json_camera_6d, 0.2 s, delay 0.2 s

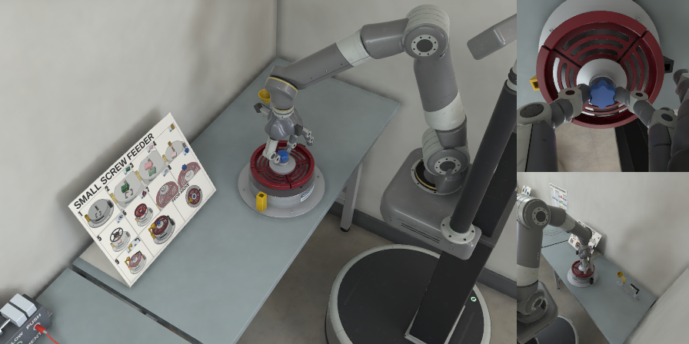R 73 -57 1777, 2 65 76, 67 -57 47, 28, tips 0 -27 176, 30 99 175, 0 24 178, -30 96 176. Base. Camera 1415, 0 -68 -74
{"arm": {"position": [0.073, -0.057, 1.777], "rotation": [-0.741, -0.497, 0.453, 0.672, -0.570, 0.473], "gripper": 0.028, "thumb": [0.000, -0.027, 0.176], "index": [0.030, 0.099, 0.175], "middle": [0.000, 0.024, 0.178], "ring": [-0.030, 0.096, 0.176]}, "base": [0.000, 0.000, 0.000]}

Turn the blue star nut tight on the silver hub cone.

{"arm": {"position": [0.075, -0.055, 1.775], "rotation": [0.006, -0.739, 0.674, 0.999, -0.021, -0.032], "gripper": 0.013, "thumb": [0.000, -0.015, 0.171], "index": [0.030, 0.096, 0.176], "middle": [0.000, 0.005, 0.171], "ring": [-0.030, 0.094, 0.176]}, "base": [0.000, 0.000, 0.000]}
